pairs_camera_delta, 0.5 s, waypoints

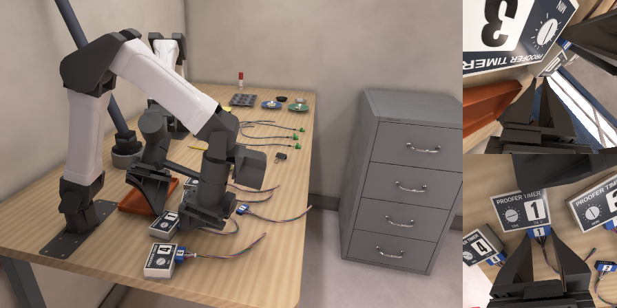R -100 152 703, -17 85 50, 35 -43 84, 34. L -165 132 725, -14 89 -43, 32 -37 -87, 12. Camera 478, 1 -89 -45

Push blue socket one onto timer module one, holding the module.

R: position x=-2 y=+0 z=+0 rotation rx=+0.2 ry=+0.3 rz=+0.6 grip=-10 | L: position x=+0 y=+0 z=+0 rotation rx=+1.0 ry=+0.0 rz=-0.8 grip=-1
